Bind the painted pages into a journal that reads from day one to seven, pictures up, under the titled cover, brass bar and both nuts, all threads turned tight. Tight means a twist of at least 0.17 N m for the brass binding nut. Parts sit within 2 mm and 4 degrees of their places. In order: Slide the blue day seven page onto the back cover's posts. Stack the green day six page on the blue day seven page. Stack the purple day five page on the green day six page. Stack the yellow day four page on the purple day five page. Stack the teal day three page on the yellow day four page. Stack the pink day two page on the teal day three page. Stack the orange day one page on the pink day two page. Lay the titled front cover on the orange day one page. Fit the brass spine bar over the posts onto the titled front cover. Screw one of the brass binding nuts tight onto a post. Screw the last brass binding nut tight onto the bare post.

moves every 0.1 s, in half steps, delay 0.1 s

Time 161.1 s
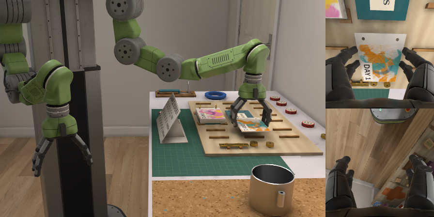C519 R431621476500600500588500548126t518426647i518574647m482574647r482426647e385580534 L580612552501600500600499504095t518556647i518445646m482445646r482556647e508569575

L447474561
L439492573
L439496575
L439500575
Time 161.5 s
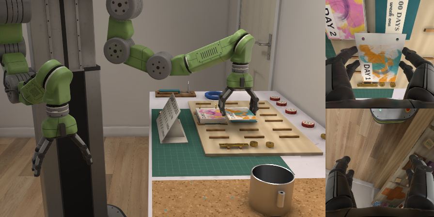C519 R431621476500600500588500548126t518426647i518574647m482574647r482426647e385580534 L570609565501600499600499504095t518556647i518445646m482445646r482556647e499569580

L439500575
L437500575
L439500573
L446502565
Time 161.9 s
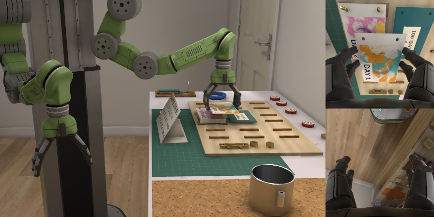C519 R431621476500600500588500548126t518426647i518574647m482574647r482426647e385580533 L556609582501600499600499504095t518556647i518445646m482445646r482556647e482570587

L456506553
L470508537
L480510523
hold
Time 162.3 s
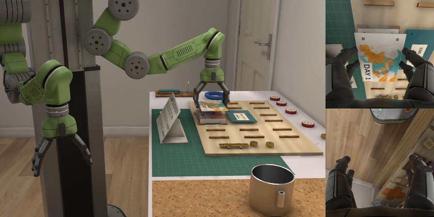C519 R431621476500600500588500548126t518426647i518574647m482574647r482426647e385580533 L549610591501600500600499504095t518556647i518445646m482445646r482556647e475571588

hold
L497498501
hold
L497500501
L497504501
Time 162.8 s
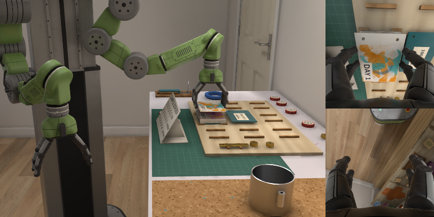C519 R431621476500600500588500548126t518426647i518574647m482574647r482426647e385580533 L549611591500600500600500504095t518556647i518445646m482445646r482556647e475571588

L498510499
L500512500
L499514502
L497514501
